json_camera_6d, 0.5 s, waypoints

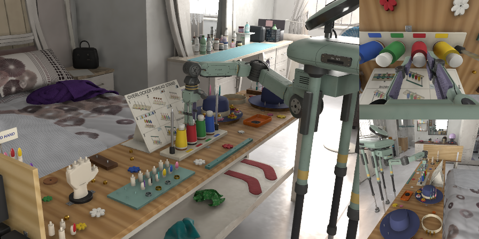R 58 -4 1995, 0 95 32, -59 26 -77, 36. Base. Camera 786, 0 -95 -32
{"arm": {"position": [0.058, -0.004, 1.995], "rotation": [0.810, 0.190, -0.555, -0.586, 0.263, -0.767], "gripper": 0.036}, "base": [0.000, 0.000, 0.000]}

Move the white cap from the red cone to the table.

{"arm": {"position": [0.058, -0.005, 1.995], "rotation": [0.812, 0.191, -0.551, -0.583, 0.262, -0.769], "gripper": 0.020}, "base": [0.000, 0.000, 0.000]}
